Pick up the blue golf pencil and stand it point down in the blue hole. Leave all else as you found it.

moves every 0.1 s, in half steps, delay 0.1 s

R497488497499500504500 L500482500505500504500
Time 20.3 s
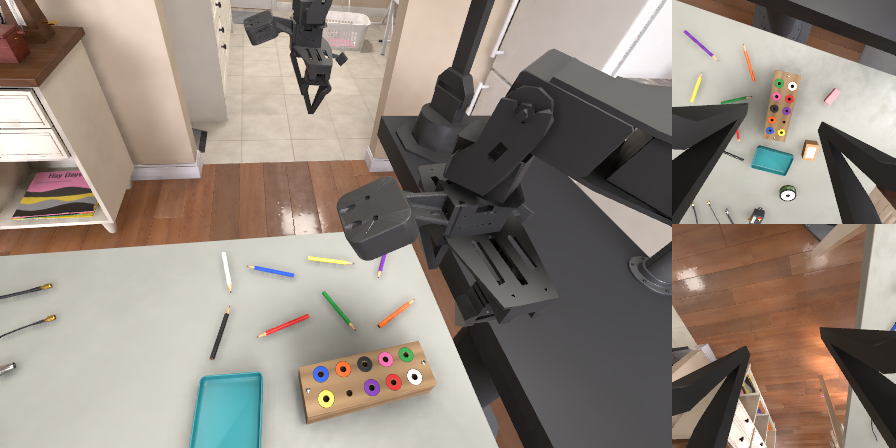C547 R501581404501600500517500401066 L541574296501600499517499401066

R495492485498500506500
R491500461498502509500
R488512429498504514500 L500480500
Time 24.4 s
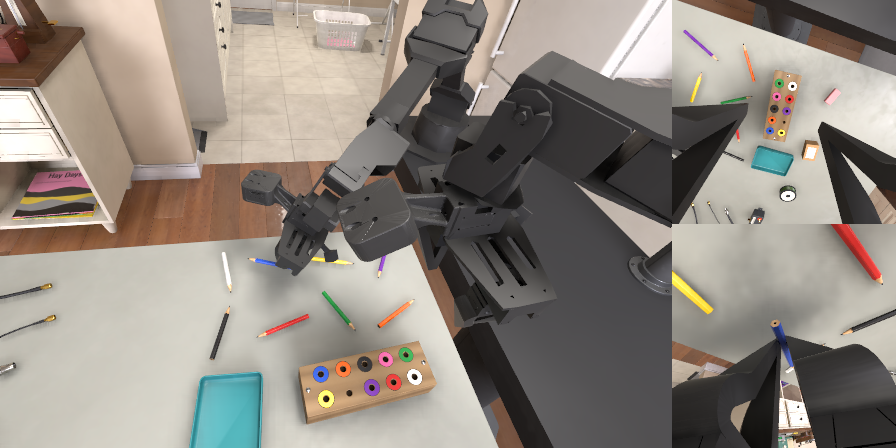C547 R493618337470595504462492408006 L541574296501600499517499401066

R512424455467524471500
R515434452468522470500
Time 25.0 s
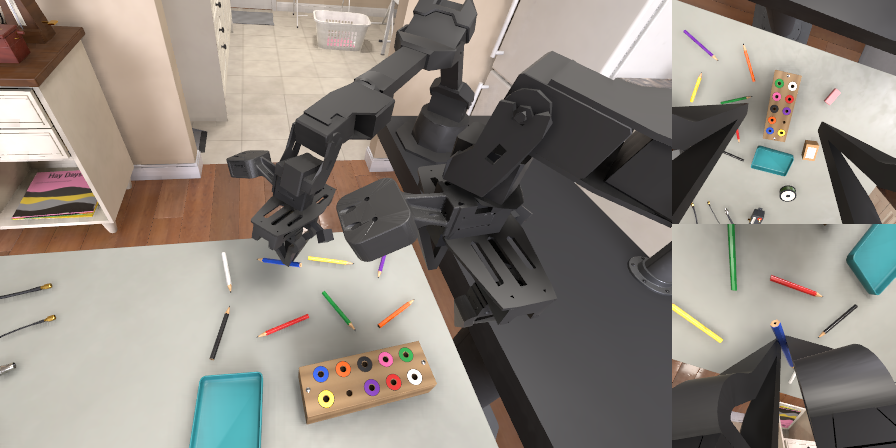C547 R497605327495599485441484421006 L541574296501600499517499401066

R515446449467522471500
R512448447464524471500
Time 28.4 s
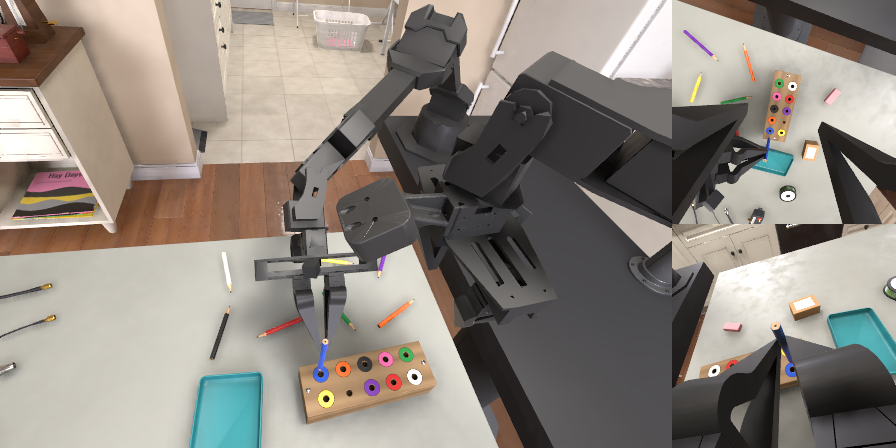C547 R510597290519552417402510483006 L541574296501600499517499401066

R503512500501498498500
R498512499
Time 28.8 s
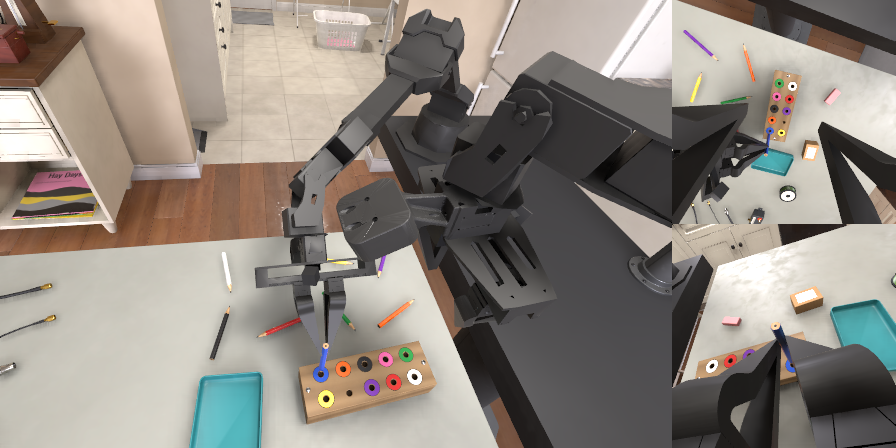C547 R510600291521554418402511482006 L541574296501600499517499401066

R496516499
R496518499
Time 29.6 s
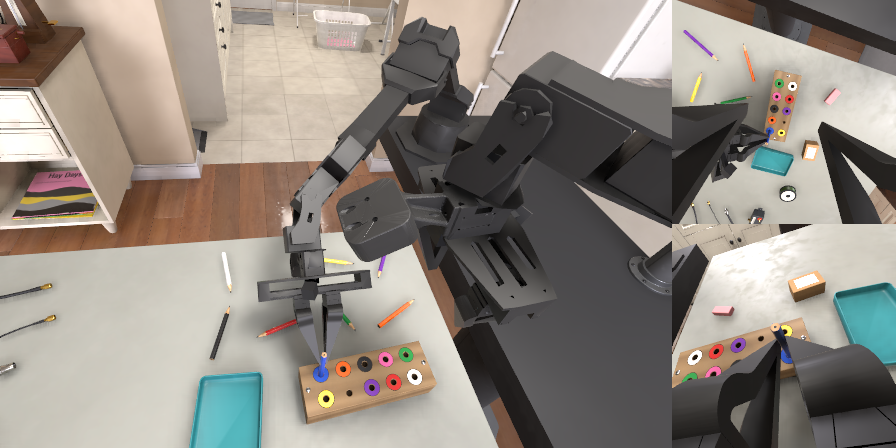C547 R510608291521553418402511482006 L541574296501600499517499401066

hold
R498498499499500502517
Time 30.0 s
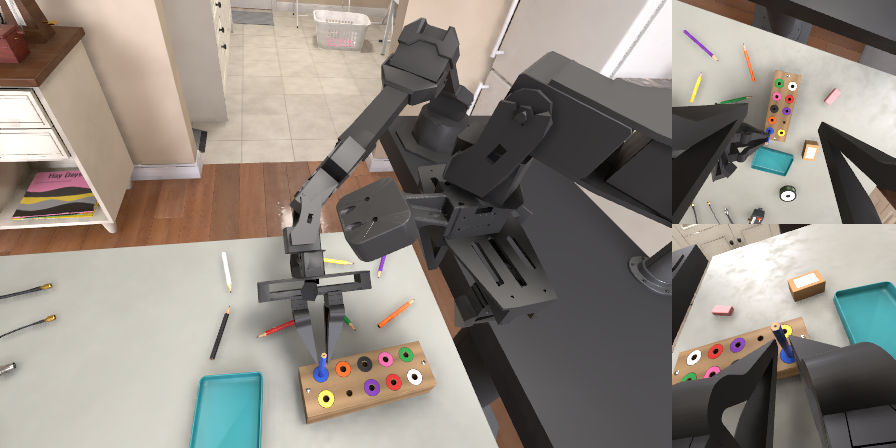C547 R510609291521553418402512482023 L541574296501600499517499401066

R500488497499502502500
R497470503497500503516
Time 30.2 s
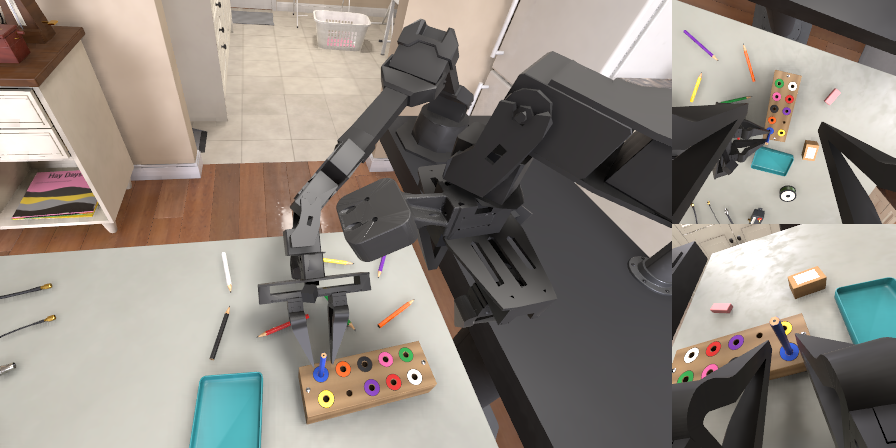C547 R510610291521554418402512482023 L541574296501600499517499401066

R497438513493500505500
R494408529492498506500
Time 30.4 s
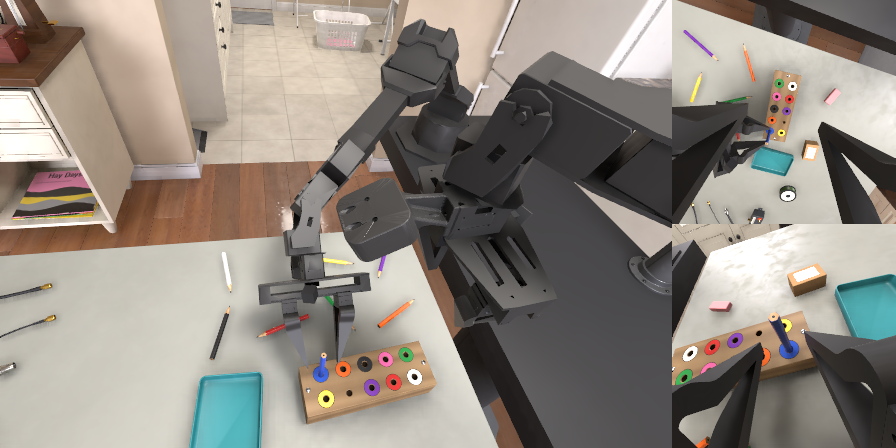C547 R511611292521554419402512482039 L541574296501600499517499401066

R487378549
R479364561
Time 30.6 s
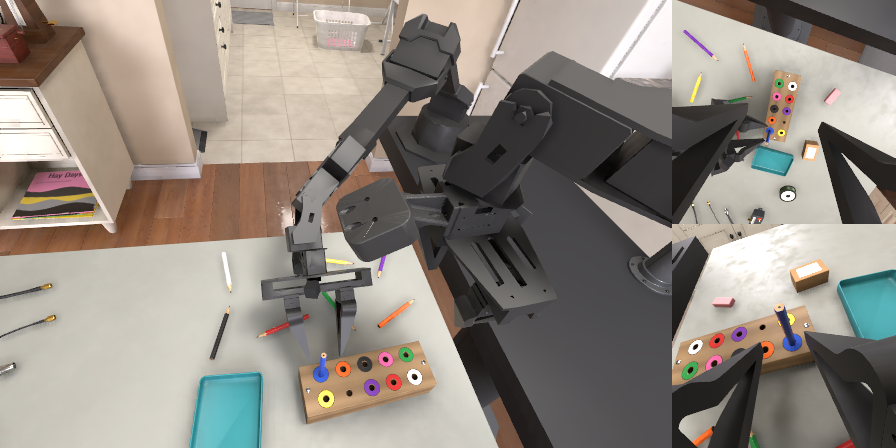C547 R511609294522555419403512481039 L541574296501600499517499401066

R477368570
R482378564
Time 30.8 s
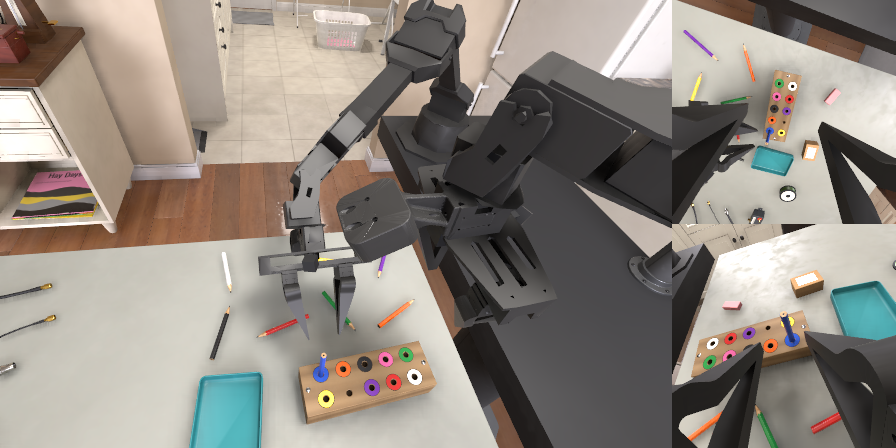C547 R510602299522554419402511481039 L541574296501600499517499401066

R490392552495500506500
R496410536
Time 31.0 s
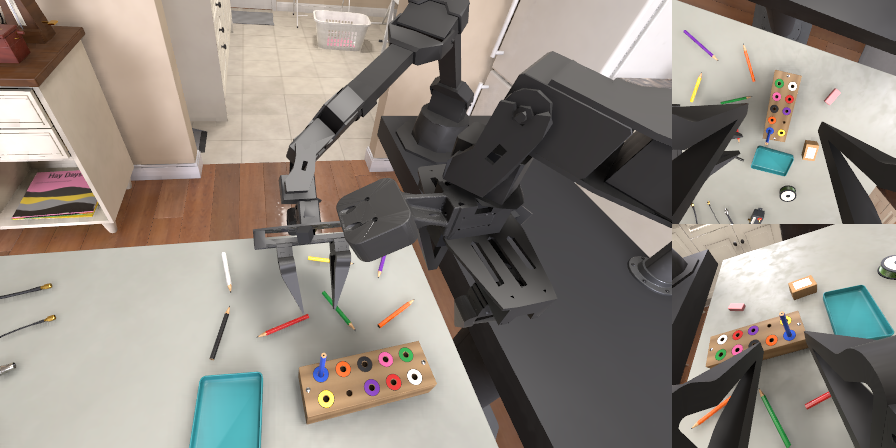C547 R508596305522553418402511482039 L541574296501600499517499401066

R500430518
hold
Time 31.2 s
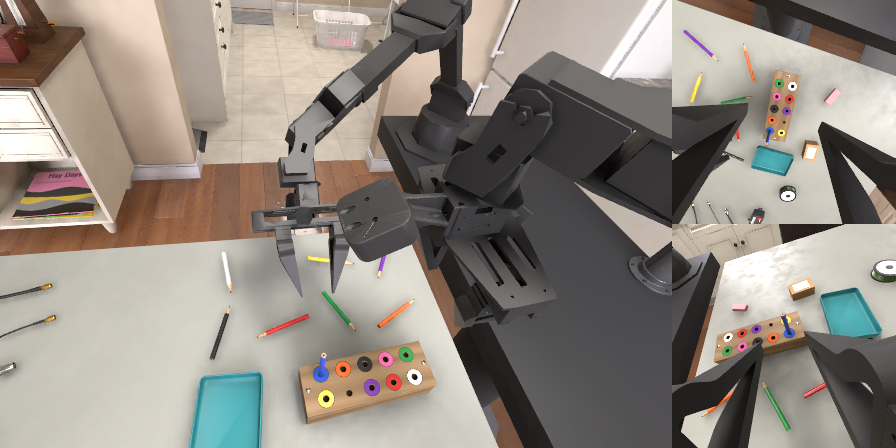C547 R508592307521554419402511482039 L541574296501600499517499401066

R500450503
hold
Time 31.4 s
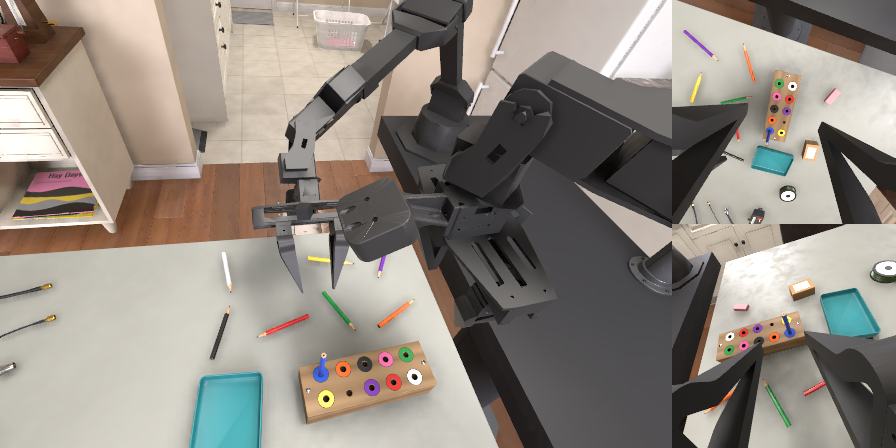C547 R508592308522554419402511482039 L541574296501600499517499401066

hold
hold
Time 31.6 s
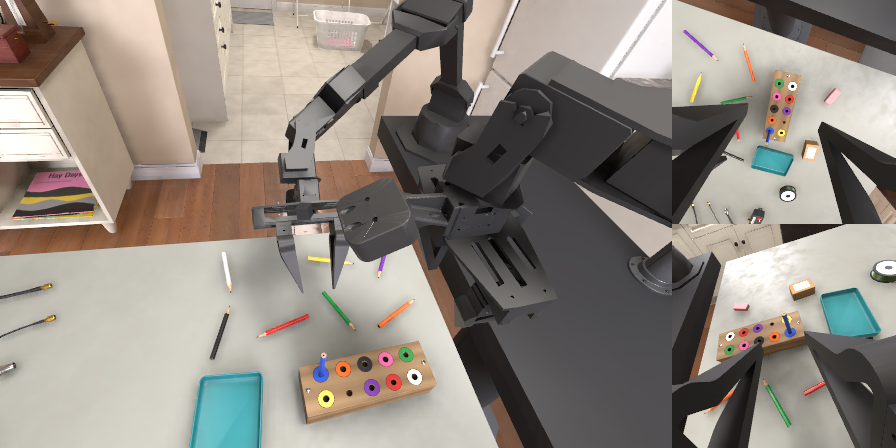C547 R508592308522554419402511482039 L541574296501600499517499401066

hold
hold
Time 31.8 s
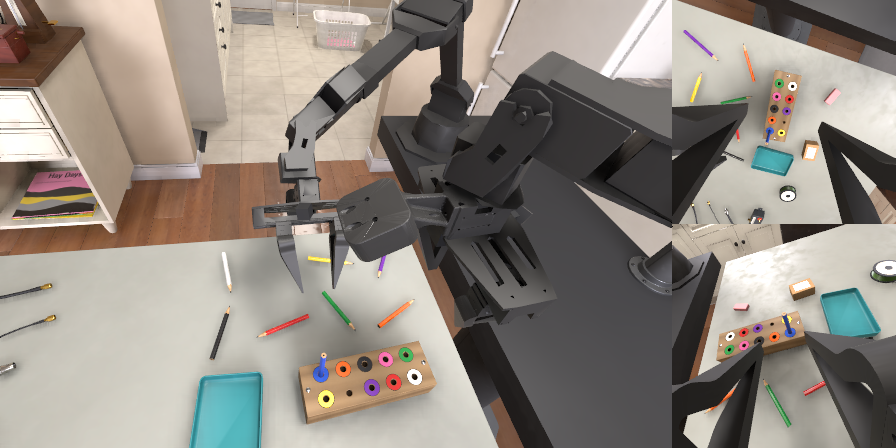C547 R508592308522554419402511482039 L541574296501600499517499401066

hold
hold
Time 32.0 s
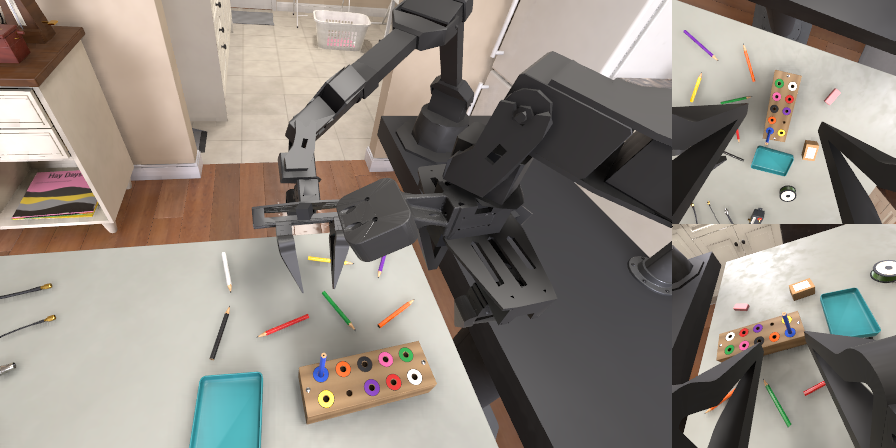C547 R508592308522554419402511481039 L541574296501600499517499401066

done
